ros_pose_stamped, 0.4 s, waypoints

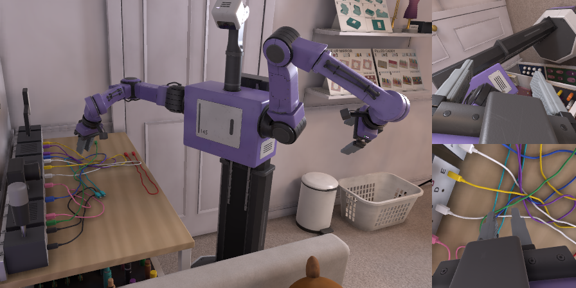R 372 -473 109, 6 -40 -92, -99 -12 -1, 25. L 34 438 304, -48 -57 -67, 69 24 -69, 94. Base. Camera 1177 722 675, -77 -53 -36, -59 81 5
right_pose: {position: {x: 0.3719, y: -0.4732, z: 0.1089}, orientation: {x: 0.731, y: -0.651, z: 0.156, w: 0.132}}
right_gripper: {position: 0.0246}
left_pose: {position: {x: 0.0344, y: 0.4376, z: 0.3044}, orientation: {x: -0.470, y: -0.785, z: 0.398, w: 0.064}}
left_gripper: {position: 0.0940}
base: {forward: 0.0000, left: 0.0000, turn_left: 0.000}

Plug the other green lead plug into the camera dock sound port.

right_pose: {position: {x: 0.2470, y: -0.5957, z: 0.1082}, orientation: {x: 0.571, y: -0.795, z: 0.119, w: 0.169}}
left_pose: {position: {x: 0.0344, y: 0.4378, z: 0.3043}, orientation: {x: -0.470, y: -0.785, z: 0.398, w: 0.064}}
base: {forward: 0.0001, left: 0.0000, turn_left: 0.000}
